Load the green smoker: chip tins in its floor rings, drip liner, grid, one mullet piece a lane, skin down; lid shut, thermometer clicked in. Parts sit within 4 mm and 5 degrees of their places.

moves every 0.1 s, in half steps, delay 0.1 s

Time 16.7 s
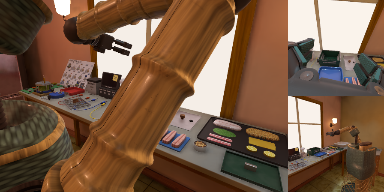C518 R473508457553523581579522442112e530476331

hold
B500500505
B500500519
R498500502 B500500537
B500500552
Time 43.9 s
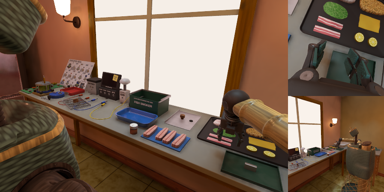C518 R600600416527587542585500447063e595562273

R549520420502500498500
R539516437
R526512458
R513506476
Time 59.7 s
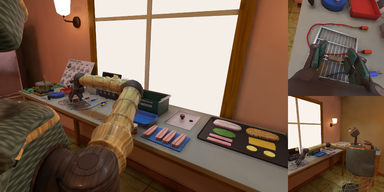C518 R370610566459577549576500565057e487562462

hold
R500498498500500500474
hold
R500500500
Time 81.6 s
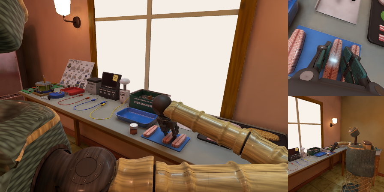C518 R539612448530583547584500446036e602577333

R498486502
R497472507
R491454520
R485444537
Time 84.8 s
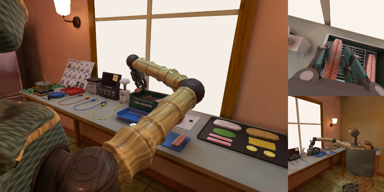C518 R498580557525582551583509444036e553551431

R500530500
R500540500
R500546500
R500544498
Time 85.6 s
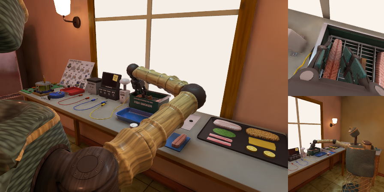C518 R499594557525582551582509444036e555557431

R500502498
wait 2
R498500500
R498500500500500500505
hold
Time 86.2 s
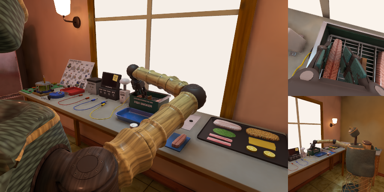C518 R499595557525582551582509444036e555557431

hold
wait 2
R500498500
R500494500
R500482498
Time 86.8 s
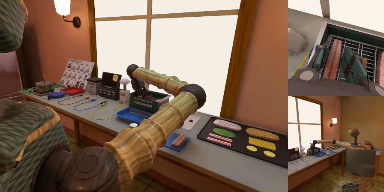C518 R499595557525582551583509444041e555557431

R499468496
R500448490498500500500e499484496
R503436477496500503507
R505446451492500503500
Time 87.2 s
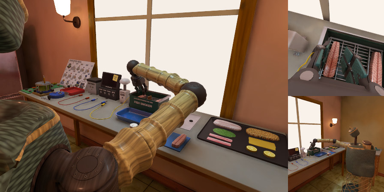C518 R499586555525583550583509444041e555555430

R508464422489498506500
R510484403487498506500
R514496391485498506500
R511502387483498507500e552508446
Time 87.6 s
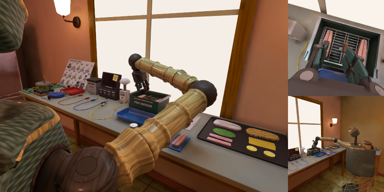C518 R501580538521587544583508445048e562551422

R511500385481498509500e550512446
R511502385481498509500
R513500387483498507500
R513500385481498507500
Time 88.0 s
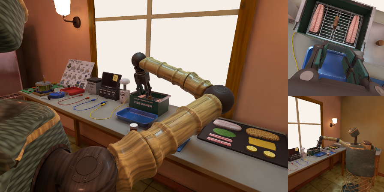C518 R504580513515593534583506445048e574552410

R511502385481498507500e540508441
R511506387481498507500e540516441
R512514389481498509500e537518440
R511530397481500509500e536524442
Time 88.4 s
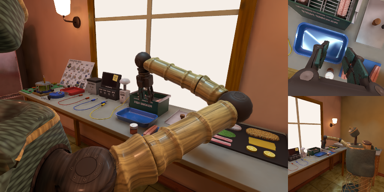C518 R506581488510597523584504446048e583554396

R510548403481500507500
R507566412481498507500
R508576418481498507500
R507576424483498507500
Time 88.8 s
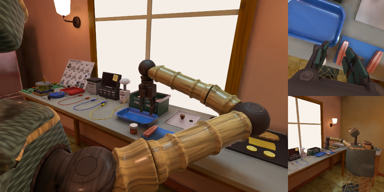C518 R508592468505599510585502447048e591560383

R506570432485498506500
R504550449489498506500
R501532469492500503500
R500514486
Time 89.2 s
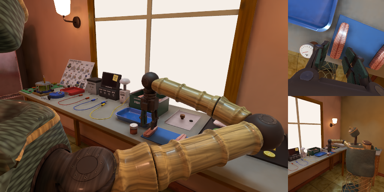C518 R510605455500600502585501448048e595566373

R499504496498500500500
hold
hold
R495502495500500500497
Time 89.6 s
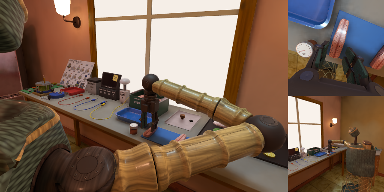C518 R510606454500600500585500448048e596566372

R492504489
R492510485e503512495
R492516485500498500500
R494522489
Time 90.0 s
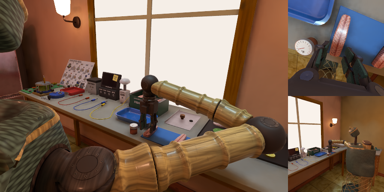C518 R509608452500600500585500448045e596567371

R495524493
R497522494
R498518498
R498512500
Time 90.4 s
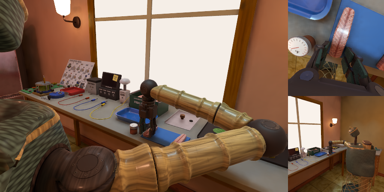C518 R508613450500600500586500448045e596569370

R498508500
R500504500
hold
hold
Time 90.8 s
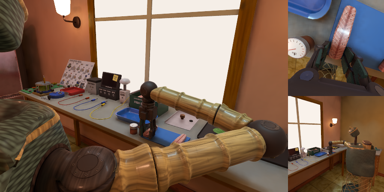C518 R508614450500600500586500448045e597570370

R498498500498500500489
hold
hold
hold
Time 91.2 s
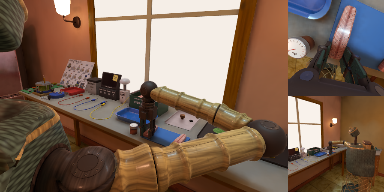C518 R508614450500600499586500448036e596570370

hold
hold
R500486500
R500468500
R498440500
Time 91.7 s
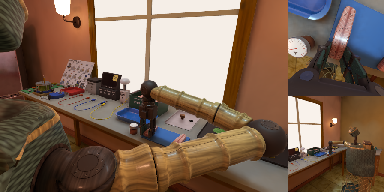C518 R508612450500600500586500448036e596569370

R498416500
R497404509e491470518
R499404520e488470526
R501418544e482470541
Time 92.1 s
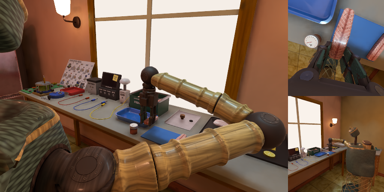C518 R508594452500600500586500448036e595564372

R502430568500502500500e476472554
R503442587e468456557
R504448596500502498500e464442556
R503450599502502498500e461434550
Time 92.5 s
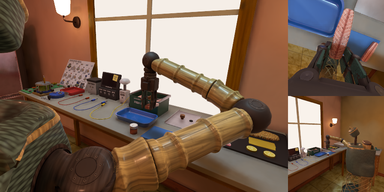C518 R509580467499600499585500448036e590556383

R503454599e457442553
R505462600502502500500e456456557
R503474603e453452554
R504490607502502498500e450460556
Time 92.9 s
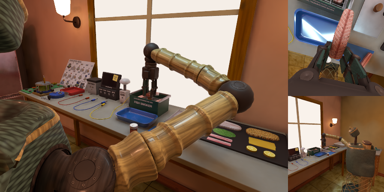C518 R510570489499600499584500446036e581544395

R504502607502502498500
R505514611502502500500
R507518610502502500500
R505520602502502498500
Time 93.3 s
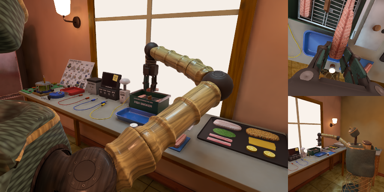C518 R511571513499600498584500445036e570538409

R504516592504502497500
R502512568
R502510542e478510528
R501506518
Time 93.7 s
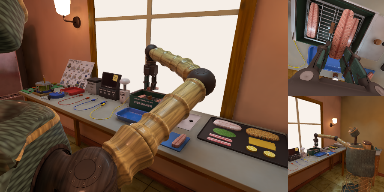C518 R512574530499600498583500444036e559538421

R501502506502502500500
hold
hold
R498508498
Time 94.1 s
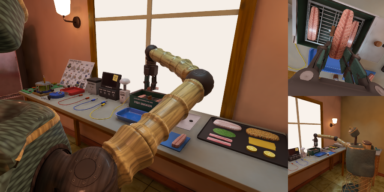C518 R512574532499600499583500444036e557539423

R500520498
R500536500
R500550500
R498560498
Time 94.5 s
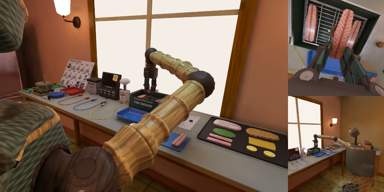C518 R512580531499600499583500444036e559541422

R498562498
R500554500
R500542500
R500528500
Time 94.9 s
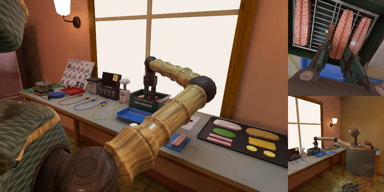C518 R512593531499600499583500444036e561546422

R498520500
R498512500
R500508500
hold
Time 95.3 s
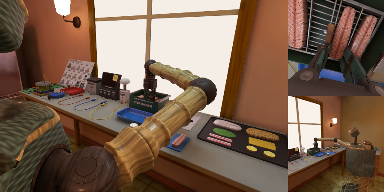C518 R512597532499600499583500444036e562548422

hold
R498498498
hold
hold
hold
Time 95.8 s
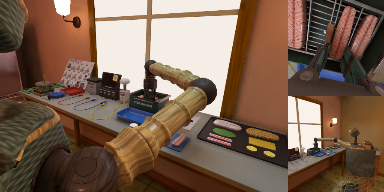C518 R512598531499600499583500444036e562548422

R498498500500500498504
hold
hold
hold
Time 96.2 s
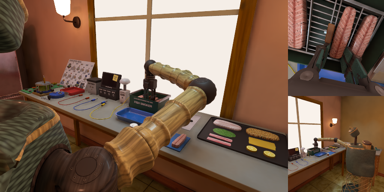C518 R512597531500600499583499444040e561548422

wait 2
R500498500
R500492500
R498482500
R498468498
R500452490e503488491
